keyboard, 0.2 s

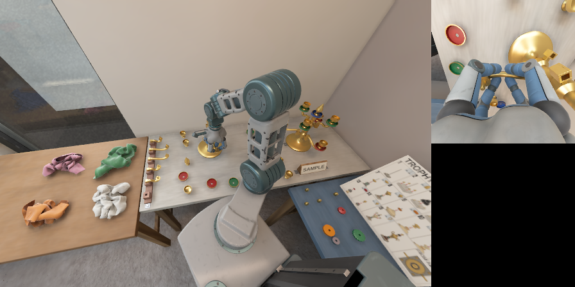R -4 639 496, -1 100 3, 44 -2 90, 17, tips 0 -18 157, 18 0 156, 0 19 157, -19 0 157. Base. Head -33 51. Camera 1549, 0 77 63, 100 0 0

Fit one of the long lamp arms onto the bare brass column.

> d1 f7 x15
